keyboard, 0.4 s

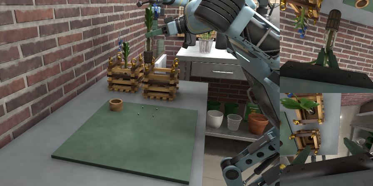R 78 146 1241, 0 100 0, 10 0 100, 110. L 38 129 991, -92 30 26, -27 0 -96, 14. Base. Camera 433, 0 36 93, 100 0 0

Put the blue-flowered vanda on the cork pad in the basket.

L> d67 f9 w50 q1 x3
